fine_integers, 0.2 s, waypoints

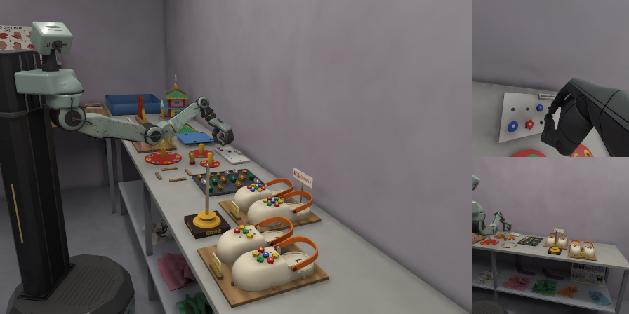R 675 530 59, 1 -1 -100, 99 -11 1, 3, tips 22 39 129, 25 69 130, 8 53 78, -13 51 69. Base. Camera 903 -1414 667, -7 94 -33, 99 9 4
67453,53016,5851,23388,20843,9,332,2210,3876,12897,2468,6921,13048,828,5314,7827,-1336,5131,6884,0,0,0

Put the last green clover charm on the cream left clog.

67117,53470,7530,21834,22576,73,0,2316,4356,12665,2528,6539,12868,826,5316,7816,-1334,5135,6874,-19,0,0
